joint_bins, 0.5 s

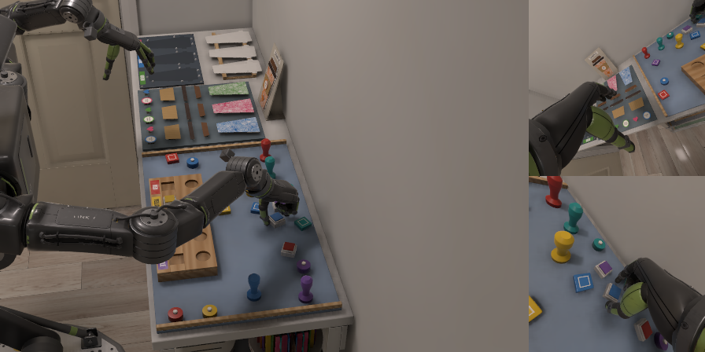R joints 83 14 -91 62 -113 51 -149, 650 -10 830, 0 1 -100, 91 41 1, 26, tips 15 18 124, 15 76 126, 6 43 74, -10 40 66, -21 39 60. L joints 82 102 -50 134 89 -83 41, 325 385 1030, 1 0 -100, -99 -13 -1, 96, tips 15 12 123, 21 -106 124, 4 -106 125, -13 -107 122, -28 -104 102. Torso joints 334. Base. Camera 368 -1354 2046, 14 77 -62, 98 -17 1

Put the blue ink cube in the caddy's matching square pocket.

128 128 128 128 128 127 128 22 128 138 128 128 118 128 128 128 128 128 128 128 128 128 128 128 128 128 128 128 128 128 255 128 128 128 128 128 128 128 128 128 128 128 128 128 128 128 128 128 128 128
